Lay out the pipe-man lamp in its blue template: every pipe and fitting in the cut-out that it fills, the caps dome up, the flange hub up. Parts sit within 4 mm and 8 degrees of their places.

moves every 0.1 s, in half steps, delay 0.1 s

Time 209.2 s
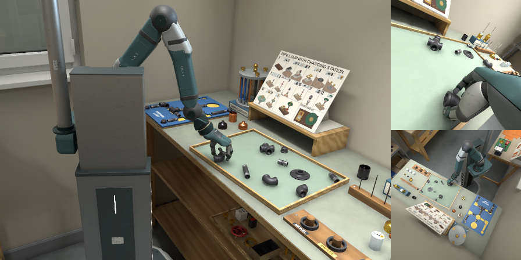C524 R532675580506598516594500465020t516522624i516572625m507544574e473540582

Rt500504500i500496500
Rt499504500i499496500
Rt499505500i499496500
Rt500504499i500496499
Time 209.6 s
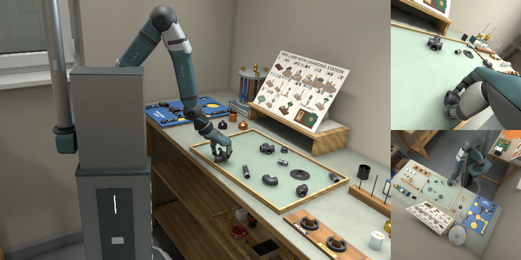C524 R532675580506598516594500465015t515526625i515568626m507544574e473540582

Rt501511497i502490497m500500497
Rt502517495i503483495
Rt501515496i502486496m500500497
Rt501508498i501492498m500500497
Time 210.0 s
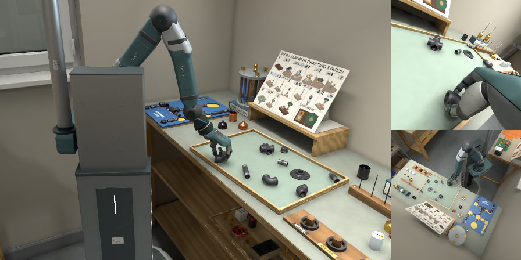C524 R532675580506598516594500465012t515528624i515566625m507544571e473540582

Rt501506498i501494498m500500497
Rm500500497
Rm500500497
R500490500m500500497
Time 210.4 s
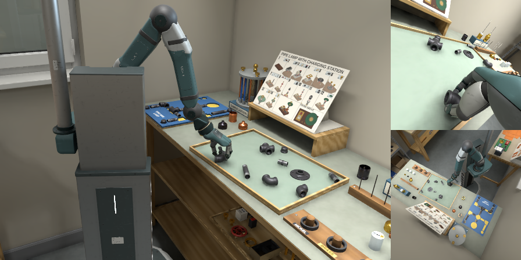C524 R532675580506598516594500465013t515527624i516567625m507544568e473540582

R500474500
R501458503m500500497
R503444508500498500500
R509442524500494500500t501509498i501492498m500501498
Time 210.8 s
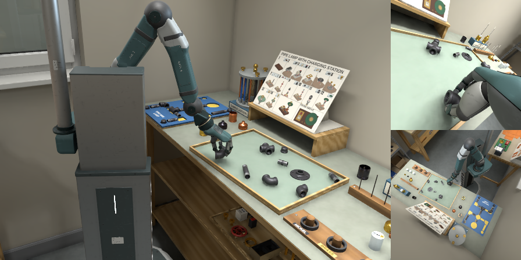C524 R532669580506598516594500465013t516527624i516567625m507544565e468537582

R517452545502490501500t501511498i501490498
R522470558504488502500t501513497i501488497m500501499
R523486561504488502500t501514497i502486497
R518496548502490501500t501516496i502485496
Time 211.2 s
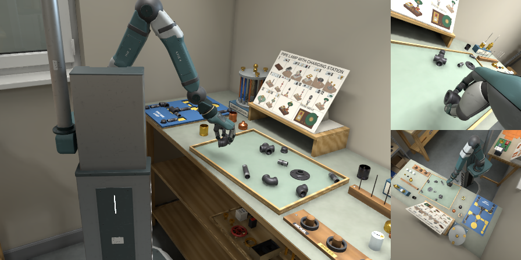C524 R536660589504598518596501472013t516528624i515566625m507545563e460533586

R508500526t501516495i502484495
Rt501518495i502483495
hold
hold
B500500503
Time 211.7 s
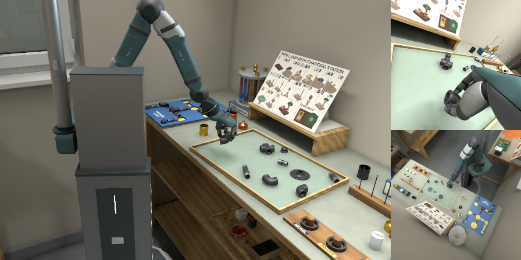C524 R537660594503598519597501475012t515528624i515566625m507545563e461533588

B500500514
B500500530
B500500545
R499500502 B500500557
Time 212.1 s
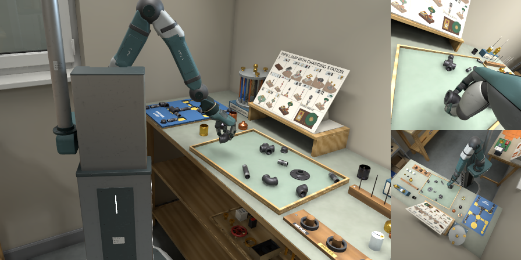C524 R536660598503598519598501479012t515528624i515566625m507545563e461533589

B500500566
B500500572
B500500574
B500500572
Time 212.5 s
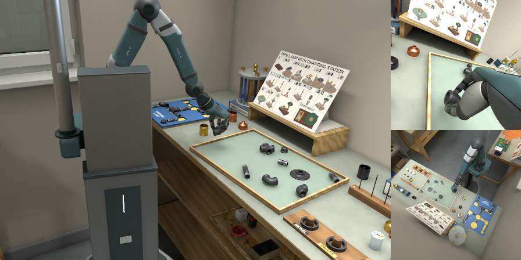C524 R530660618499598519600501497012t515528624i515566625m507545563e457533595

B500500566
B500500557
B500500546
B500500531
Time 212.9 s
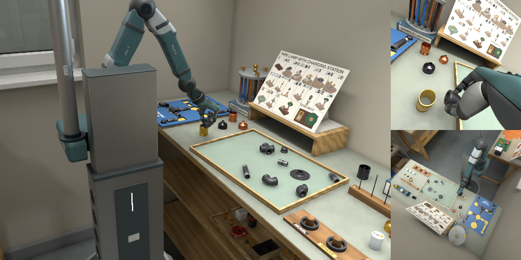C524 R519660638495598518599501517012t515528624i515566625m507545563e452533601

B500500515
R502498499 B504500503
B515500497
B529500495
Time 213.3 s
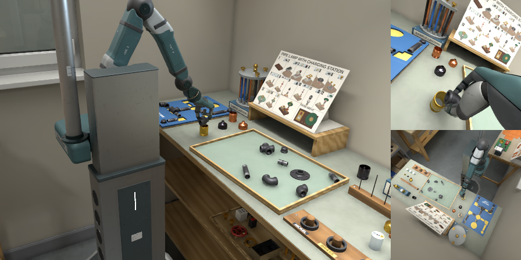C524 R515660643494598518597501523012t515528624i515566625m507545563e450533603

B541500494
B551500493
B559500492
B563499491
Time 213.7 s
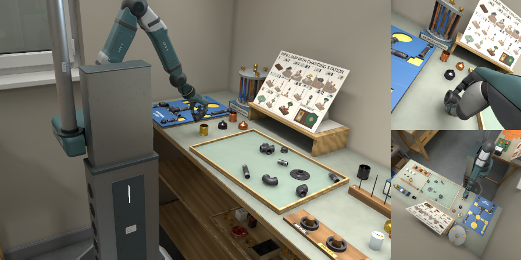C524 R507660655495598518598501521012t515528624i515566625m507545563e442533616

B564499491
B562499493
R502500499 B556500495
B548500495
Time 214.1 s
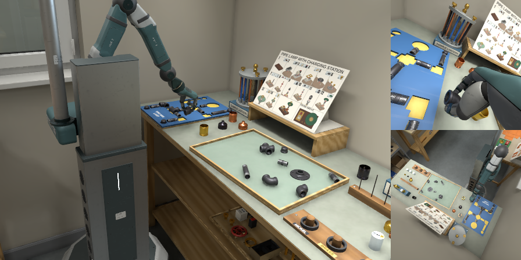C524 R495660676495598518598501519012t515528624i515566625m507545563e429533638

B537500495
B524500495
B511500498
hold
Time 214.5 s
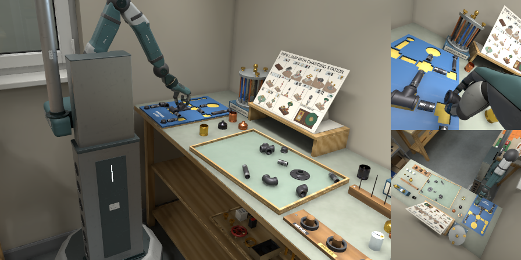C524 R488660689495598518598501517012t515528624i515566625m507545563e421533652

hold
hold
hold
hold
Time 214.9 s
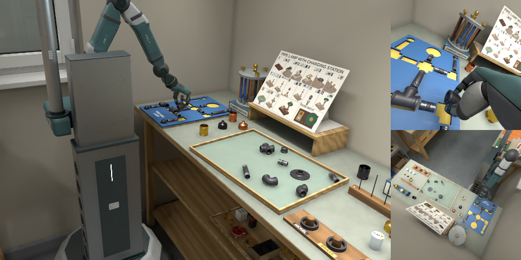C524 R488660689495598518598501517012t515528624i515566625m507545563e421533652

hold
R502524499498500501500
R502548496498498501500
R503556497
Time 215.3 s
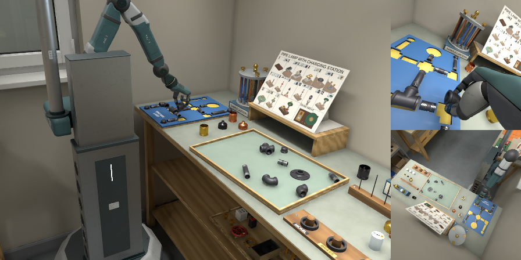C524 R488662689495598518598502517012t515528624i515566625m507545563e423534653

R502550499
R499538498500500500500
R499526498
R500514500
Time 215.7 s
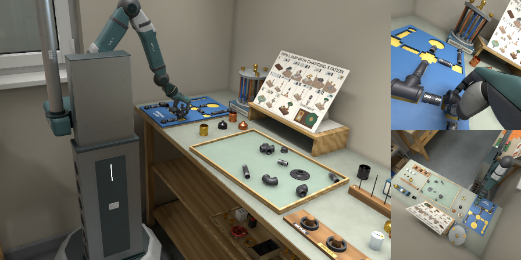C524 R488673689495598517598502518012t515528624i515566625m507545563e432540657

hold
R496500501
R493500501500498500500
hold
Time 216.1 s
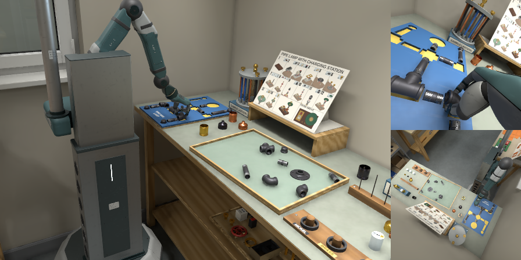C524 R488675689495598517598502518012t515528624i515566625m507545563e433541658

hold
R498498501
hold
hold
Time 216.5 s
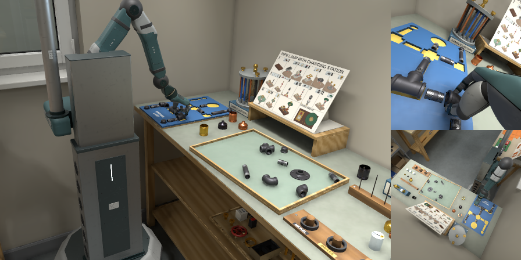C524 R487675689495598517598502519012t515529624i515566625m507545563e433541658

hold
Rt501509498i502491498
Rt501500500i500499500
Rt500498500i500502500
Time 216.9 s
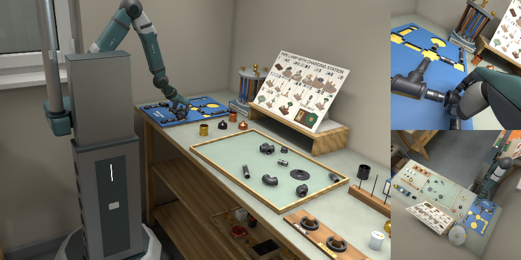C524 R487674689494598517598502519013t515528624i515567625m507545563e433541658

Rt500496500i500504500
Rt500489500i500510500m500499503
Rt500482500i500518500m500499506
Rt500487500i500513500
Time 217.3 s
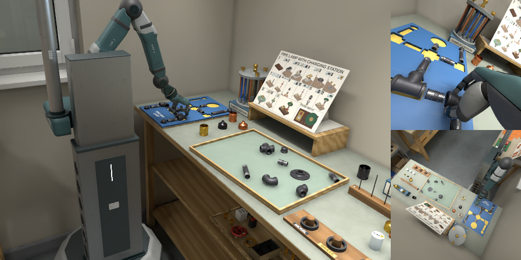C524 R487674689494598517598502519024t514521624i515574625m507545564e433541658

Ri500506500m500500506
Rt501499500i501499500m499500505
Rm499499505
Ri500499500
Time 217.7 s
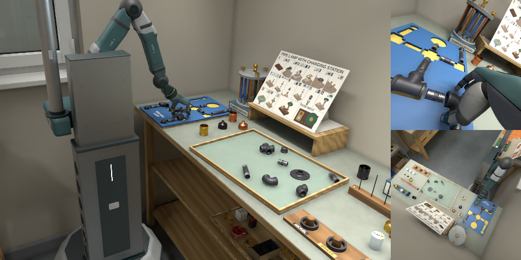C524 R487674689494598517598502519038t515511624i515583625m506544572e433541658

R500498500m500500502
R500486500
R500464500
R505444509
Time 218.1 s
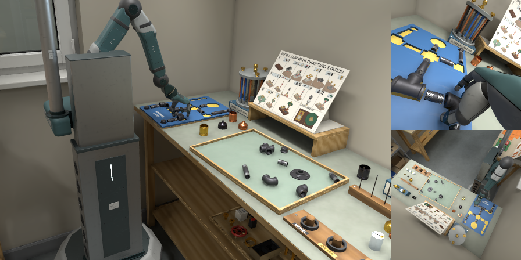C524 R487672689494598517598502519037t515511625i515583625m506544574e432540657

R515432524503500500500
R531444548506500500500
R546472571507498499500
R556494586510500499500
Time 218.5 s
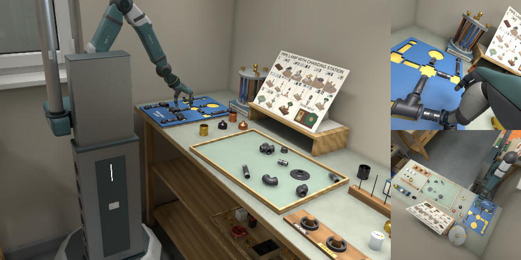C524 R491660696494598520598502519037t515511625i515583625m506544574e424535655

R560500591511500501500
R558500592511502501500
R558500592511502501500
R557502591510502499500
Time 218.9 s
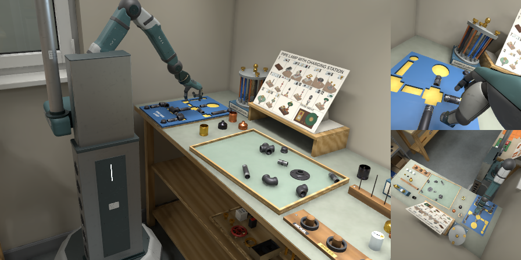C524 R504660716494596527598501519037t515511625i515583625m506544574e431541663

R557502591511502498500
R555500585513504500500
R549500579511504501500
R544500570508504501500
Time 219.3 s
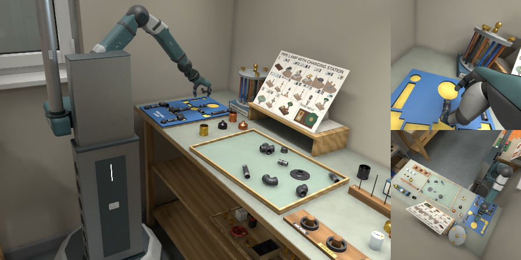C524 R516660734494594534599500517037t515511625i515583625m506544574e438550671

R541502563508502501500
R529500543507502499500
R514500519
hold
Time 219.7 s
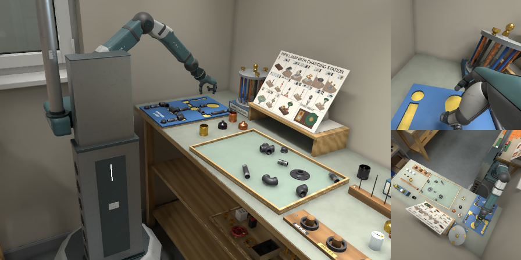C524 R523660746494592538599500515037t515511625i515583625m506544574e443558677

hold
R500500500
B495500500
B483500500
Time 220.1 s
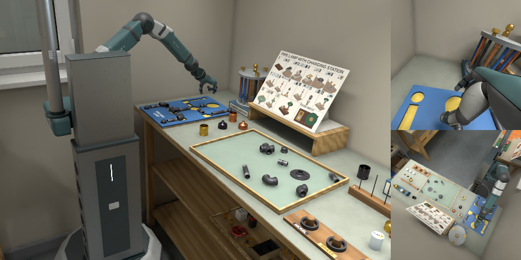C524 R523660746494592539599500515037t515511625i515583625m506544574e443558677

B469500500
B463500501
B469500501
B484500500
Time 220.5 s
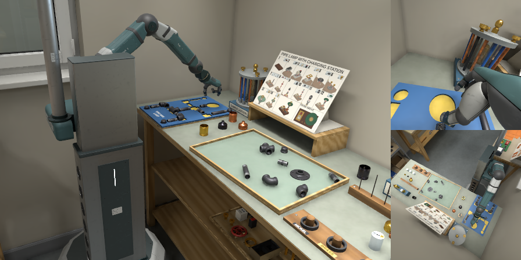C524 R530660735494592539599500515037t515511625i515583625m506544574e448558668

B496500495
B501500486
B501500474
B500500462
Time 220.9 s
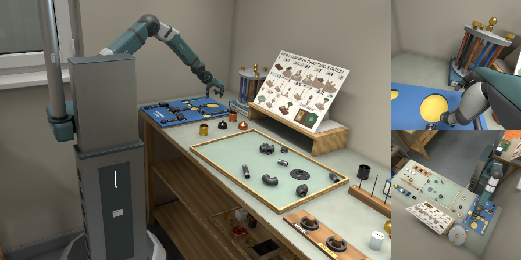C524 R533660730495592539599500513037t515511625i515583625m506544574e451558664

R501500499 B500500452
B500500443
R501500499 B500500436
B500500429
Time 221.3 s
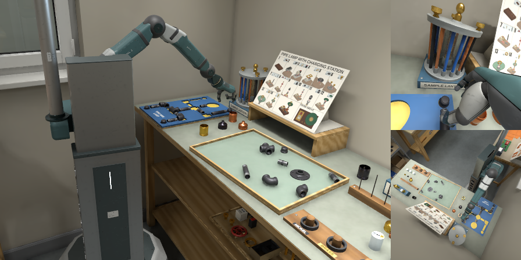C524 R550660709501592539600500498037t515511625i515583625m506544574e457558657

B500500425
B500500421
R499500497 B500500419
B500500419
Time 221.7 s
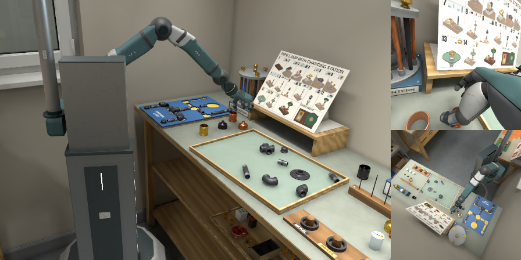C524 R568660674510592538597500475037t515511625i515583625m506544574e466558644

B500500420
B500500424
B500500428
R500498500 B500500435
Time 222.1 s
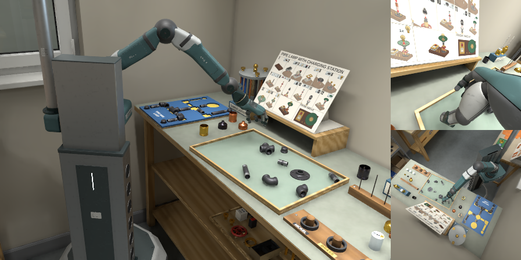C524 R578660634518592535589500454037t515511625i515583625m506544574e472558628

B500500442
R500500500500500500500 B500500450
R500500502 B500500460
B500500471
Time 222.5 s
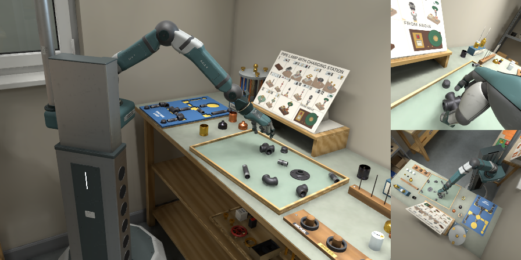C524 R579660605524592531580500440037t515511625i515583625m506544574e474558616

B500500483
R500500502
hold
hold
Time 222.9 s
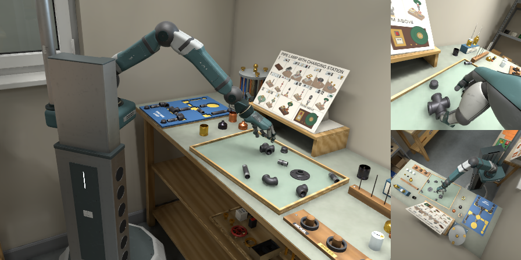C524 R579660598525592530577500436037t515511625i515583625m506544574e474558612

hold
R502502502500500500500
R514508512500498500500
R526520521500496500500
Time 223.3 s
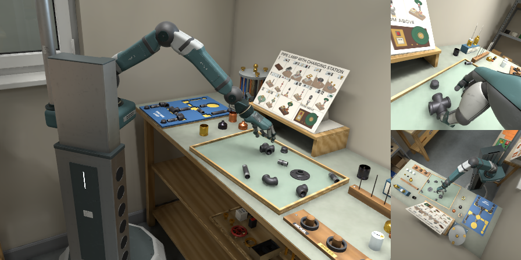C524 R579661599525592531577500437037t515511625i515583625m506544574e474558612

R524536520
R516544514
R506544506500500498500
R502540502
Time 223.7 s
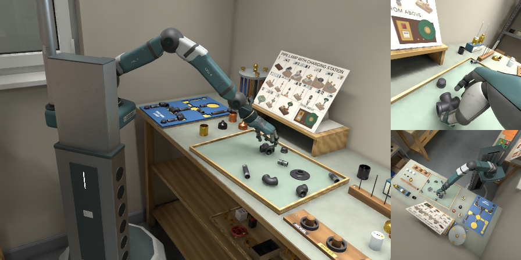C524 R583668602524592531579500438037t515511625i515583625m506544574e478564613

R500534500500500500500
R500526500
R498514500
hold
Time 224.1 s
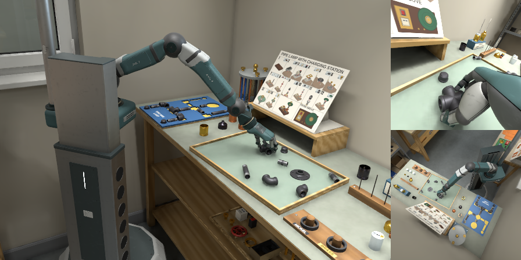C524 R583675603524592531579500438037t515511625i515583625m506544574e481569613

hold
hold
hold
R500500498
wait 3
Rt500504500i500495500
hold
Rt500504500i500495500
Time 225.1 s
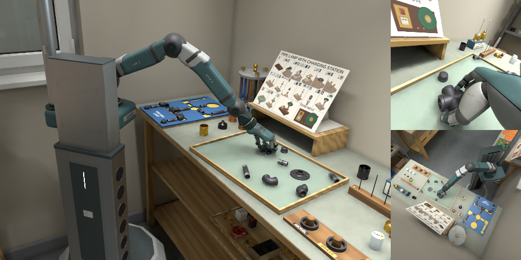C524 R583675602525592531579500438036t515511625i515582625m506544574e481569613

Rt500504500i500495500
Rt500504500i500495500
Rt500499500i500495500
Rt500505499i501494499m500500499
Rt501513498i502488498m500500497
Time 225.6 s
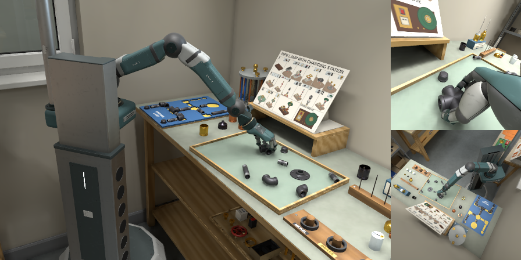C524 R583675602525592531579500438030t515515625i515576626m506544574e481569613

Rt501520496i502483496
Rt501519497m500500497
R500498500t501519497i501482496m500500497
Rm500500497
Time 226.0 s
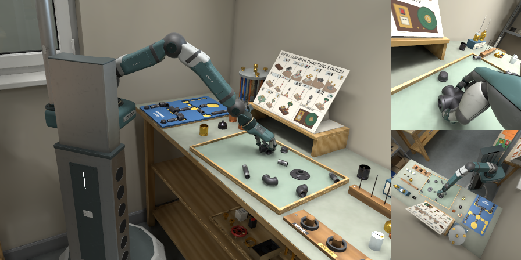C524 R583675602524592531579500438026t515517624i516574625m506544571e481569613

Rm500500497
Rm500500497
hold
R500490500m500500497
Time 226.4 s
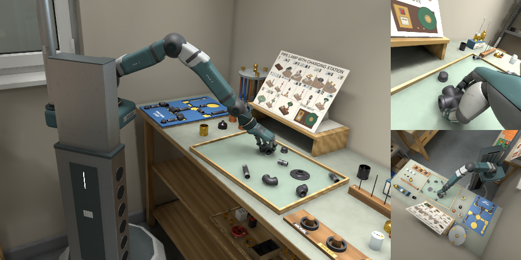C524 R583675602524592531579500438026t515518624i515574625m506544567e481569613

R500476500
R500458504i503481496m500500497
R498444508500498500500
R495442526500496500500
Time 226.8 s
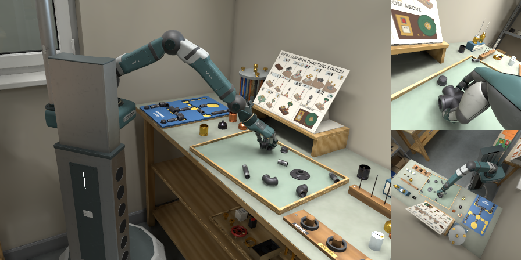C524 R583669603525592531579500438026t515518624i515574625m506544564e480566613

R491452552500492500500m500501499
R488468576498486500500
R486484588498484500500
R486494590500484500500
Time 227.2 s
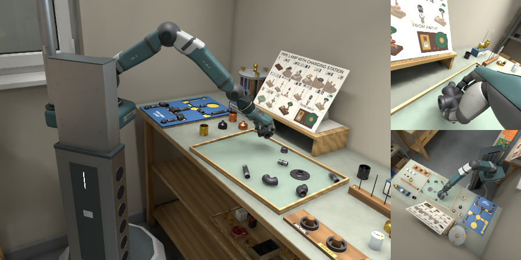C524 R581660614522592532583499444027t515518624i516574625m506545563e475559617

R486500586500486500500
R488500578500486500500
R491498570500488500500
R493498550500490500500
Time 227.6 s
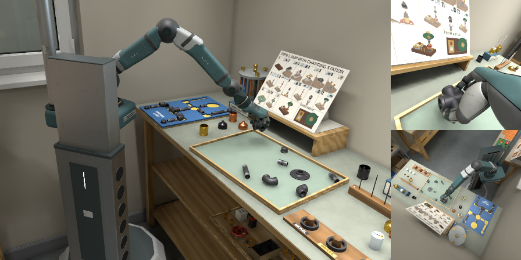C524 R578660631519592534588499453027t515518624i516574625m506545563e474557624

R495500526t503519497
hold
hold
hold
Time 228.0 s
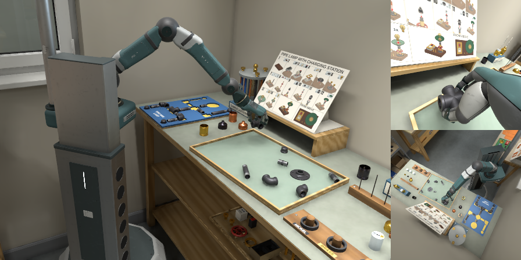C524 R578660636518592534590499456027t516518624i516574625m506545563e474556627

hold
hold
B500500505
B500500515
B500500527
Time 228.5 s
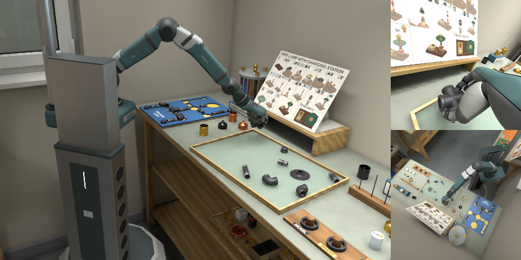C524 R577660638518592535590499457027t516518624i516574625m506545563e474556627

R500498502 B500500538
R500498502 B500500548
B500500557
B500500564
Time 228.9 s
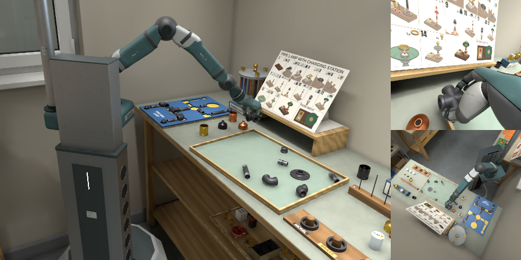C524 R573660659513592537595499468027t516518624i516574625m506545563e472556634

R498498502 B500500570
B500500576
B500500579
B500500581
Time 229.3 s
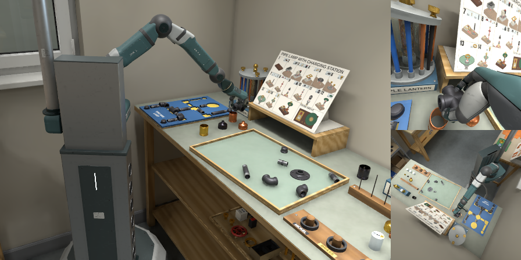C524 R559660694505592539599499489027t516518624i516574625m506545563e466556648

B500500581
B500500579
B500500576
B500500572
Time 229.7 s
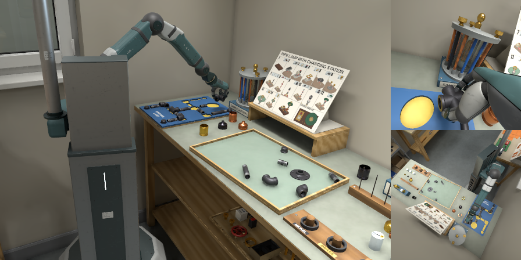C524 R536660728496592539599499512027t516518624i516574625m506545563e455556661

B500500566
B500500558
R500500500 B500500550
B500500540
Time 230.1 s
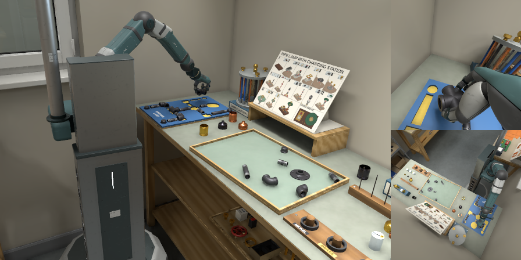C524 R512660750489592537595499531027t516518624i516574625m506545563e444556671

R501498499 B500500530
R501498499 B500500518
B500500508
R502500499 B496500501
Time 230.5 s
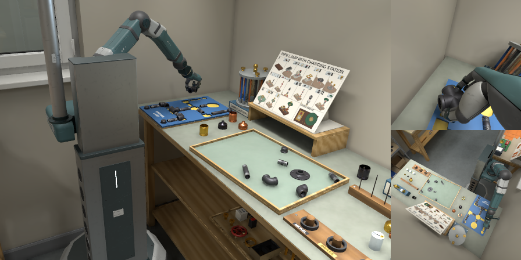C524 R501660758486592536593499538027t516518624i516574625m506545563e439556674

B490500499
B482500499
B474500499
B467500500
